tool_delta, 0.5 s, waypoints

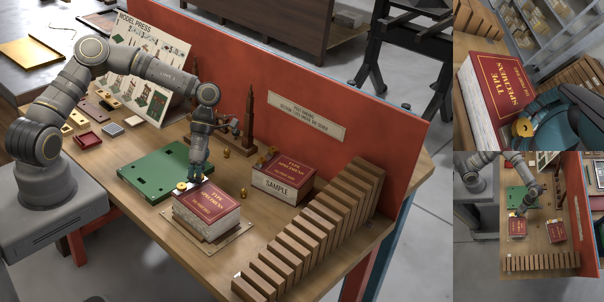R -52 787 934, 0 100 0, -31 0 -95, 19, tips 10 23 104, 19 55 105, 3 54 105. Base. Camera 1765, 2 60 80, 100 -3 0

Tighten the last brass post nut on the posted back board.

R500501500500500501510t500494500i499506500m501506500
